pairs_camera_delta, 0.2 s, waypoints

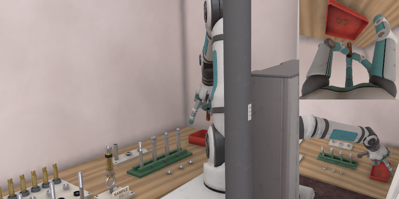R 241 48 1564, 7 78 62, -33 -57 75, 11, tips 0 -13 132, 89 -29 145, 8 11 132, -8 11 132, -95 -31 143. Camera 1337, -5 -98 -20

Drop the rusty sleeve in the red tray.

position x=+4 y=+30 z=+10 rotation rx=+1.0 ry=+0.6 rz=+0.2 grip=-11 thumb thumb_x=+0 thumb_y=+5 thumb_z=-3 index index_x=+0 index_y=+0 index_z=+0 middle middle_x=-3 middle_y=-5 middle_z=-4 ring ring_x=+3 ring_y=-5 ring_z=-4 little little_x=-5 little_y=-1 little_z=-3
